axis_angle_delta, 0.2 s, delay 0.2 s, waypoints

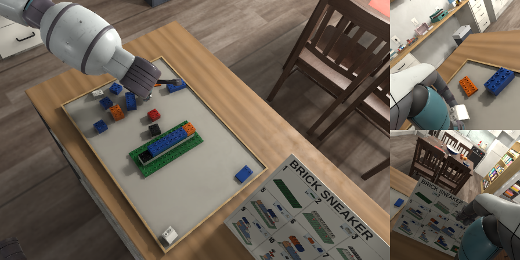R 671 -453 365, 0 0 -100, 100 0 0, 119, tips 21 -14 152, 30 130 154, 6 130 155. L 793 232 47, 2 3 -100, -36 -93 -4, 13, tips 21 -34 153, 23 -80 154, 9 -54 80. Base. Camera 505 -319 848, 37 36 -85, 82 -56 12

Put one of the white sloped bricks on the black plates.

right position: 0.0 0.0 0.0; thumb: 0.0 0.0 0.0
left position: -2.5 -4.6 2.4; rotation: 0.00 0.00 -1.00 34.0; gripper: 0.0; thumb: 0.3 -2.5 -0.8; index: 0.4 2.2 -0.7; middle: 0.0 0.0 -0.1
base: 0.0 0.0 0.0
